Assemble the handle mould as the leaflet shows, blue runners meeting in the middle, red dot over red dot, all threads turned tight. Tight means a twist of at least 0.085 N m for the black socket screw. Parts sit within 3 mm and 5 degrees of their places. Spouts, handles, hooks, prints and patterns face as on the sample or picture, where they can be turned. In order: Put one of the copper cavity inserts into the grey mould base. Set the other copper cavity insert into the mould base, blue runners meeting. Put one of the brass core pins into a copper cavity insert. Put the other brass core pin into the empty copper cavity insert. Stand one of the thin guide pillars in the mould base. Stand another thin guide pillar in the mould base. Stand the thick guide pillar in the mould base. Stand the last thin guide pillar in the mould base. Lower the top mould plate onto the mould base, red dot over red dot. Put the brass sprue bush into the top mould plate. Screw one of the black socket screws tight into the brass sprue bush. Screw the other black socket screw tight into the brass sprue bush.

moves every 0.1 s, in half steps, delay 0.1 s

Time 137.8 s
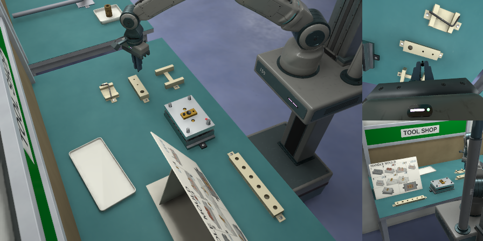C549 R457709507500600500419500558008e533611497

R571498432501398498500
R571500432500396500500
R571498432500396500500
R571498432500396500500
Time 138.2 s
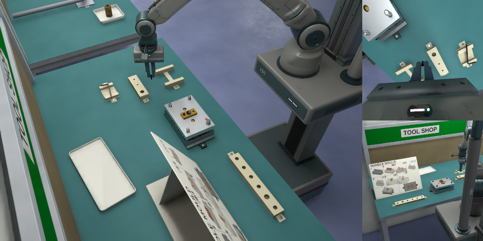C549 R471708492500600500401500488008e542599496

R570500429498396499500
R571500432498396499500
R571498432500398500500
R571498432500398500500
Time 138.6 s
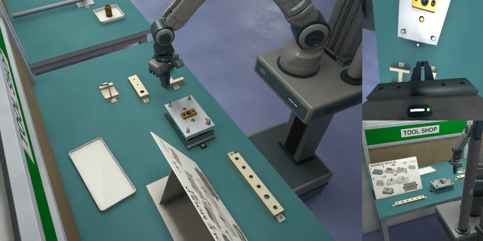C549 R486708478500600500435500424008e549591496

R572500430500396500500
R571500432500396500500
R569500431500398500500e517484491
R568504435500404500500e507492498
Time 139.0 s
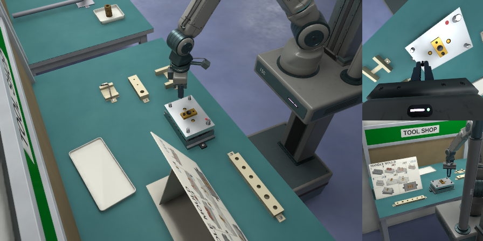C549 R501708464500600500505500400008e553587496

R553512449498422499500e492504512
R535518467498446499500e481516521
R518514482498472499500e485514516
R506506494500492500500e492508506
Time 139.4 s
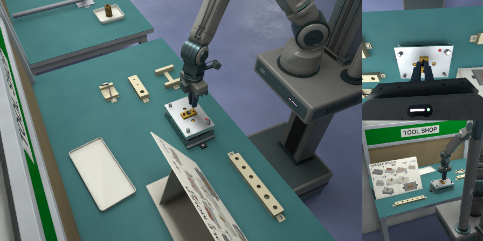C549 R511710454500600500552500415008e553587497

hold
hold
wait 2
R500502500
R498506499
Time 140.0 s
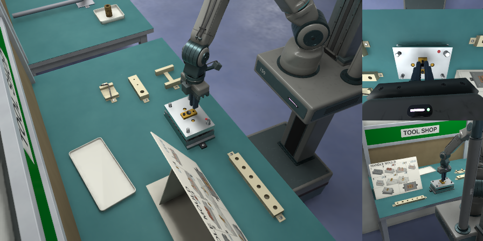C549 R511711454500600500553500415008e552588498

R497508497
R497510497
R498512499
R500512500
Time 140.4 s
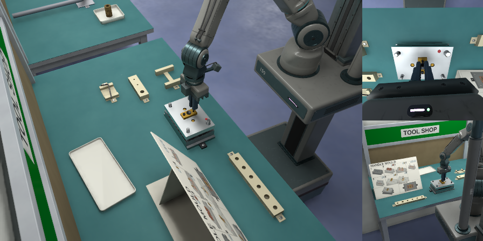C549 R511712453500600500553500415008e551589498

R500510500
R500510500
R500512500
R500514500
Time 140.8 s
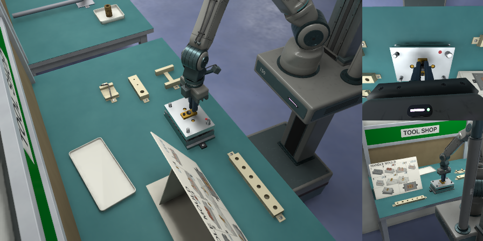C549 R511715453500600500553500415008e550590497

R500512500
R500500500
hold
hold
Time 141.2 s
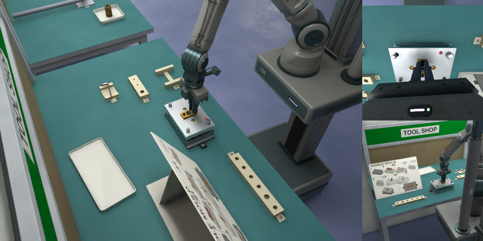C549 R511716453500600500553500415008e549591497

hold
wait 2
R500500500500508500500
R500500500500544500500
R500500500501586498500
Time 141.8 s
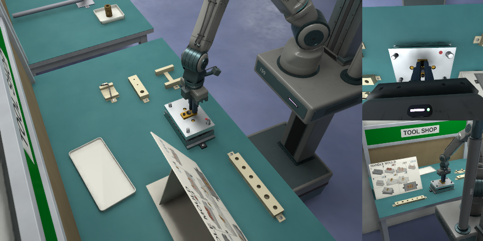C549 R511716453500600500549500413008e549591496

R500500500501610498500
R500500500500614500500
R501500498500614500500
R501500498501614498500
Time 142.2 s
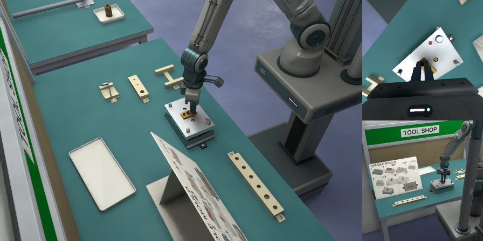C549 R510716454500600500474500403008e552589490

R501502498501614498500
R501502498500614500500
R501502498500614500500
R501502498501612498500
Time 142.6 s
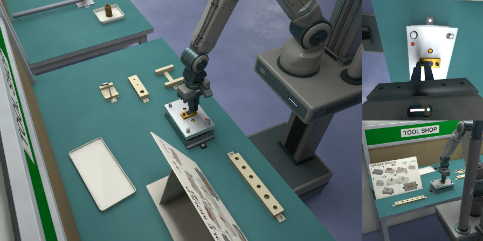C549 R510716454500600500412500453008e555587482

R501502498501612498500e518498455
R499502498500614500500
R499502498500614500500
R501502498501614498500
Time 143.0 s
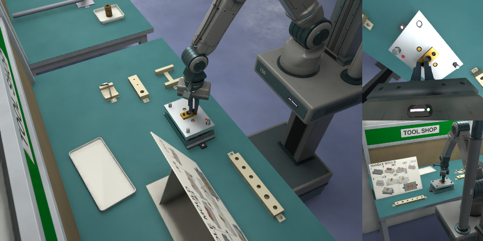C549 R511716454500600500405500532008e559586474

R499502498501614498500
R499502498500614500500
R499502498500614500500
R499502498500614500500
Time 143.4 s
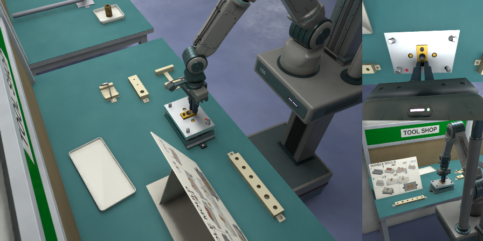C549 R511716454500600500459500591008e562587466

R499504498500614500500
R498504499500614500500
R500504500501614498500
R500504500501614498500
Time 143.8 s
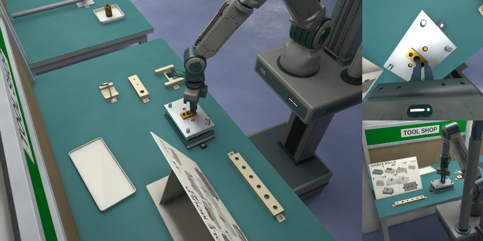C549 R511716453500600500538500592008e565589458

R500504500501614498500e518518453
R500504500501614498500
R499504502502614499500
R501504502502614499500
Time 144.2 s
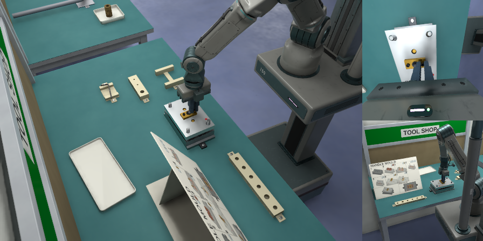C549 R510716453500600499594500535008e569592450

R501504502502614499500
R501504502501614498500
R502506501501614498500
R504506501502608499500
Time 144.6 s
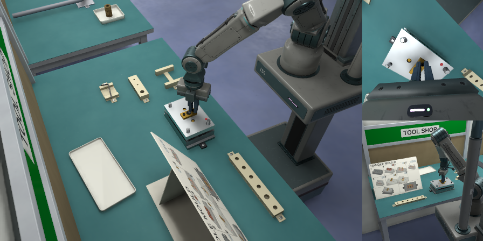C549 R510716453500600499589500455008e572596441

R504506501502584499500e513528464
R504506501501554498510
R502506501501526498500
R501502502
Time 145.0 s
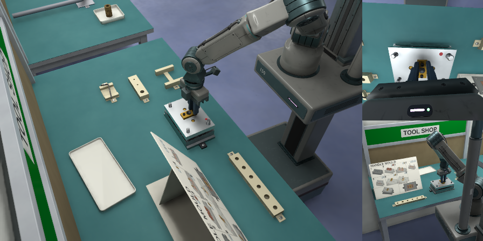C549 R510716453500600500554500416018e575600435

hold
R502500501500500500500
R500500500
hold
R500500500500492500500
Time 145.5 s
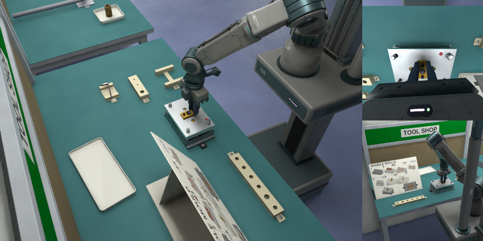C549 R511716453500600500553500415018e575601435

R500500500500454500500
R500498500500410500500
R499498502498388499500
R500498500498384499500e484474539
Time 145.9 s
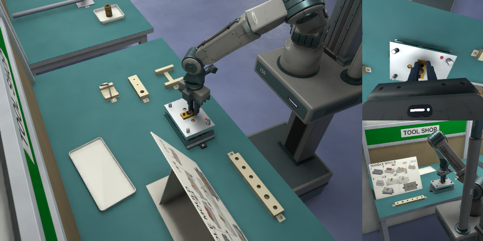C549 R511716453500600500577500436018e574599438

R499498496498382501500
R500498494498382501500
R502498486498382499500
R505498483498380499500
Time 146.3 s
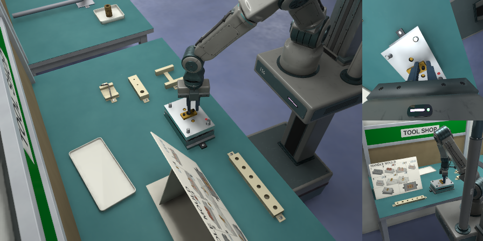C549 R510716456500600501599500513019e570594446

R511496478496378499500
R510502482496378499500
R500500500498382499500
R498500506498384499500
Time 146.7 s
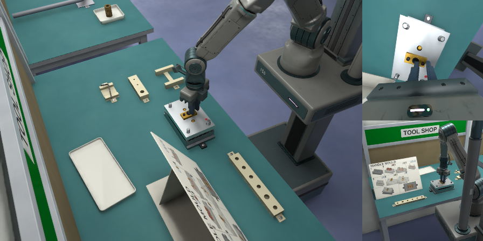C549 R511716452500600500555500583018e567590455

R499500504500384500500
R499498504500384500500e483492535
R499498504500384500500
R499498502500384500500
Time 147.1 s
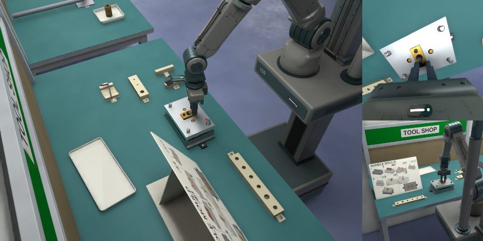C549 R511716454500600500465500594018e562587465

R500500500500384500500
R501500498498384501500
R501500498498384501500
R500498500500384500500
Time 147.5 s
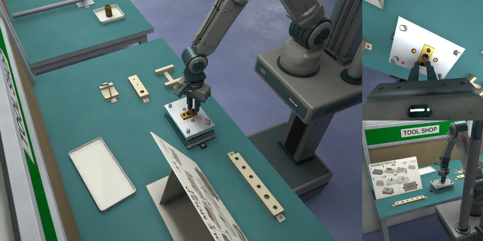C549 R511716454500600500412500547018e560586471

R500500500500382500500
R500500500500382500500
R500500500499384502500
R500500500499384502500e488504532
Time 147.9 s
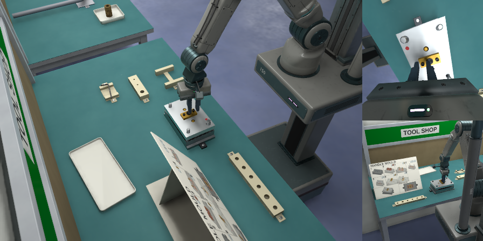C549 R511716454501600500406501465018e556587480

R500500500500384500500
R500500500500384500500
R499500502499384502500
R499500502499384502500
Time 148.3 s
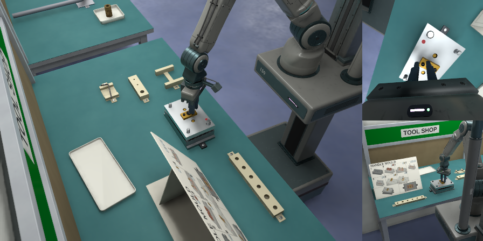C549 R511716454501600500463500407018e553588487

R500500500500384500500
R500500500500392500500
R500500500500430500500
hold
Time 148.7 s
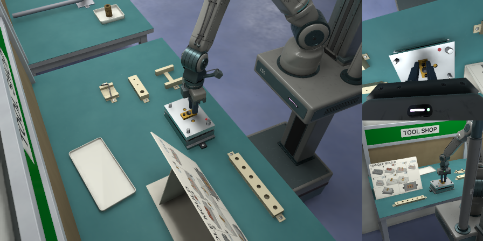C549 R510716454500600500543500410018e549590496

hold
R500500500498500499482
hold
hold
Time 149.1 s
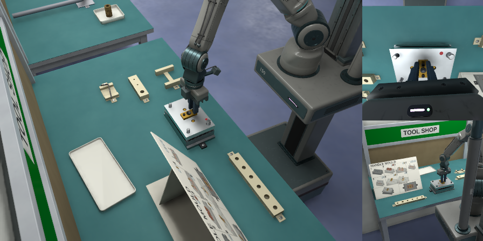C549 R511716454500600500553500415018e549591497

hold
hold
hold
R500500500500546500500
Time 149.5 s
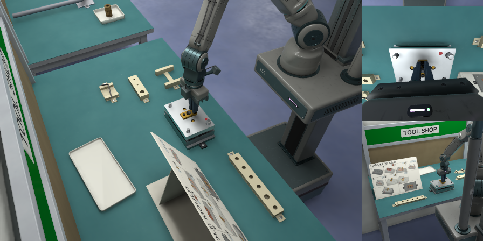C549 R511716454500600499554499416008e549591497

R500500500500592500500
R500500500502614499500
R500500500501614498500e518488453
R499500502501614498500
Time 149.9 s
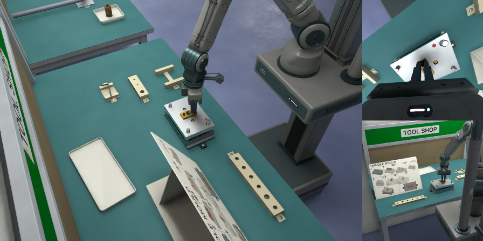C549 R511716453501600500494500400008e551589492

R499500502500614500500
R499500502502614499500
R499500502502614499500
R499500502501614498500
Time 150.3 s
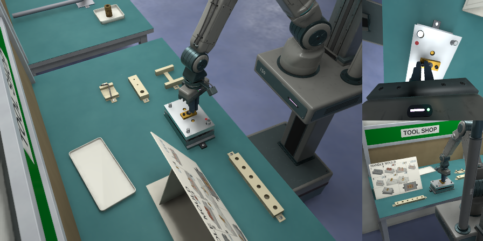C549 R511716453501600500423500436008e555587484

R499500502500614500500
R499500502501612498500
R499500502502612499500
R501500502502614499500
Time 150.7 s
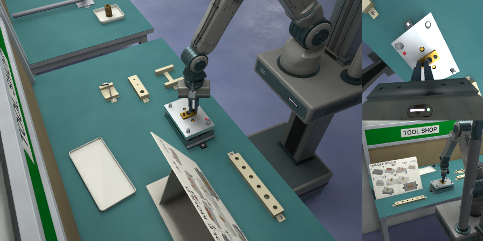C549 R510716453500600499401501512008e558586476

R501500502501614498500
R501500502501614498500
R500500500501614498500e518506453
R500500500502614499500
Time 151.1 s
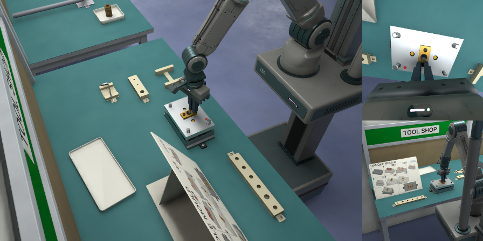C549 R510716454500600499441501581008e561587469

R500500500502614499500
R500500500501614498500
R500500500500614500500
R500500500500612500500
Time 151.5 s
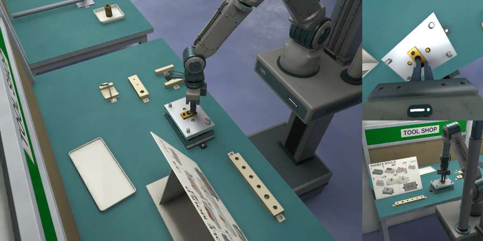C549 R510716454501600500519500598008e565588460

R500500500501612498500
R500500500501614498500
R500500500502614499500
R500500500502614501500
